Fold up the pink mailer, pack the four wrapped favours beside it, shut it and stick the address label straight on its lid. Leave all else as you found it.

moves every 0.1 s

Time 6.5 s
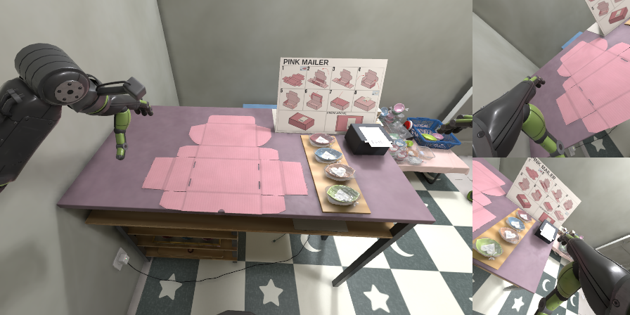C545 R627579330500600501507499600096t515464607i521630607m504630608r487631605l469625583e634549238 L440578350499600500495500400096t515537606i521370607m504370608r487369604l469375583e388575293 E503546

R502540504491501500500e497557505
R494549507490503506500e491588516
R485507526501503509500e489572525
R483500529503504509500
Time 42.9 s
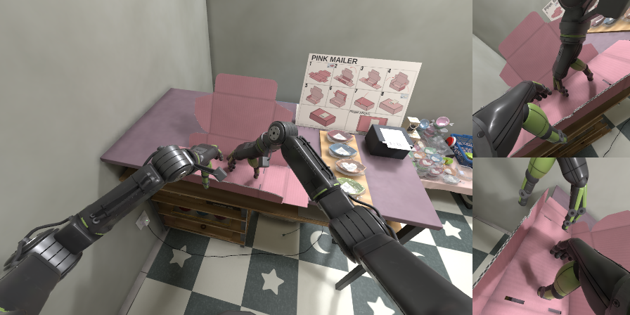C545 R508635371500600502409499541075t514502624i521594625m504591625r487595621l472595607e562600301 L482621359508598520466521408090t515506625i521401626m504400625r487400621l472401605e410605291 E503546

L501503503
hold
hold
hold
R501503504500500500500 L483494518494505501500t500508498i500491497m500490499r500490499l500492495
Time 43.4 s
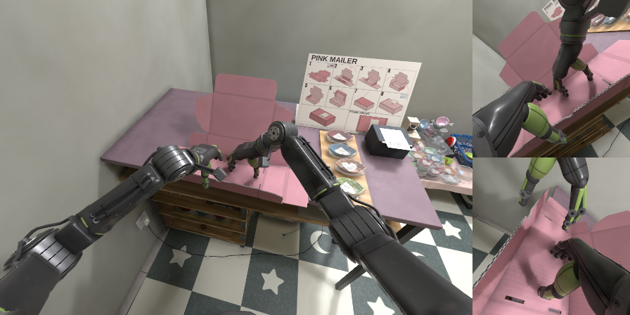C545 R508635371500600502409499541076t514502624i521594625m503591625r487595621l472595607e562600301 L481622360508598518465520408090t515506625i521400626m504400625r487400621l472400605e410605291 E503546

L465487533488510502500t500517493i500482491m500478490r500479491l501485490
Rt500498500 L458488539491510502500t500525487i500475485m500472483r500472484l498478482
Rm500501500 L460495537498508501500t499522485i500483488r500480486
Rt500499500m500502500 L461502537503507500500t499514488i500486489
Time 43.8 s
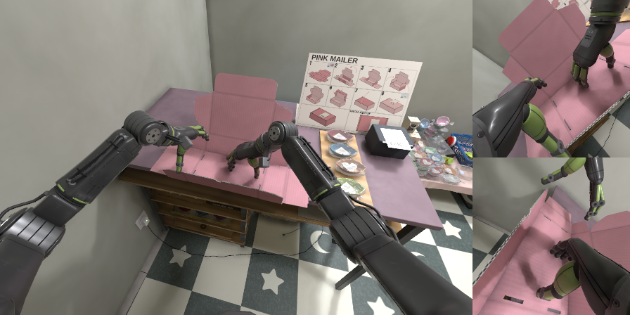C545 R508635371500600502409499541079t515499624i521594625m504593625r487595621l472595607e562600300 L463617374507599508453510412096t515533611i521376611m504371609r487371607l470379588e404594296 E503546

L464506540505506500500t500506493r500497496l499495495
R500503503m500502500 L471511544505505499500i500496497l499497496
Rm500502500 L479514548505505498500r500499499
L483517551505504498500
